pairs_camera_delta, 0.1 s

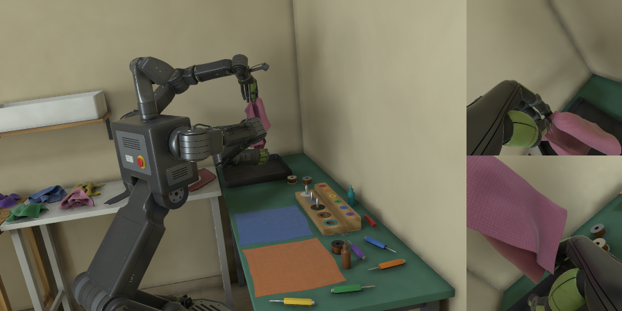R 128 -20 1866, 50 -11 86, 87 1 -50, 44, tips 15 18 124, 21 77 125, 4 76 125, -12 77 122, -27 79 110. L 94 -250 1773, 16 88 44, -20 47 -86, 0, tips 17 -50 121, 24 -59 127, 3 -53 125, -13 -49 122, -27 -50 109. Base. Camera 663, -12 -95 -29

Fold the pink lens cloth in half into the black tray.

R: position x=-1 y=-11 z=-4 grip=+1 thumb thumb_x=+0 thumb_y=-1 thumb_z=+0 index index_x=+0 index_y=+0 index_z=+0 middle middle_x=+0 middle_y=-1 middle_z=+0 ring ring_x=+0 ring_y=+0 ring_z=+0 little little_x=+0 little_y=+1 little_z=+0 | L: position x=+0 y=+0 z=+0 thumb thumb_x=+3 thumb_y=-27 thumb_z=-17 index index_x=-4 index_y=+25 index_z=-12 middle middle_x=+2 middle_y=+11 middle_z=-6 ring ring_x=+0 ring_y=+0 ring_z=+0 little little_x=+0 little_y=-1 little_z=+0 | base forward=+0 left=+0 turn_left=+0.0
